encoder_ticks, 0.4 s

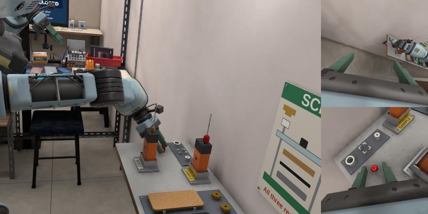R joints 125 -1 -121 62 -113 79 114, 681 -92 15, 48 -45 -75, -68 -73 1, 42. L joints 34 73 50 137 104 -90 -137, 374 357 315, 66 -38 -65, -18 -92 35, 110. Torso joints 342. Base. Camera 170 -1001 552, 44 83 -34, 90 -43 12
3467,2040,677,2756,765,2941,3350,42,2439,2874,2614,3602,3230,1019,484,110,342,0,0,2048

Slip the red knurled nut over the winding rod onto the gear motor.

3466,2040,679,2746,770,2941,3342,42,2439,2874,2614,3602,3230,1019,484,110,342,0,0,2048
